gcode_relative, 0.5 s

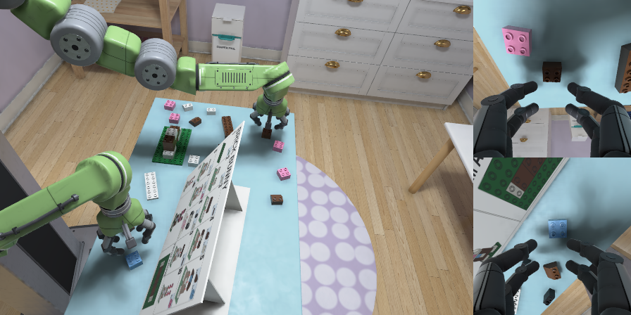R 234 -135 776, 0 1 -100, -92 -39 -1, 42, tips 19 -29 147, 18 29 146, -18 29 147, -18 -28 147. L 657 258 779, 13 37 -92, -94 33 0, 43, tips 18 29 146, 18 -29 147, -18 -28 146, -18 29 146. Base. Camera 389 -518 1498, 14 64 -75, 99 -14 7

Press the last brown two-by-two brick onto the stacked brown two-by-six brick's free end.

T1 G91 G1 X-4.2 Y-14.5 Z-5.2 A0.0 B0.0 C0.5 S42.2
T2 G91 G1 X0.3 Y0.1 Z-0.3 A0.0 B0.0 C0.0 S42.4
